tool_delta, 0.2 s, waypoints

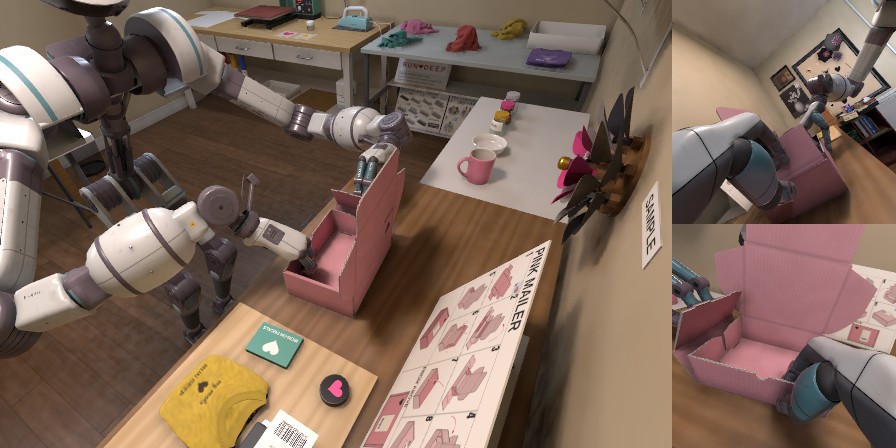R -119 658 604, 19 94 29, 85 -1 -52, 0, tips 21 50 152, 29 66 154, 6 69 153. L 41 598 765, -25 72 -65, 26 69 67, 28, tips 21 -33 153, 29 -82 155, 6 -82 154. Base. Camera 698, -4 67 74, 100 6 0

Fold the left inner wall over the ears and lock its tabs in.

R499499503501500500500t504522491i500484493m501493497 L500477528495497498500t500500500i500500500m500500500 B500500500
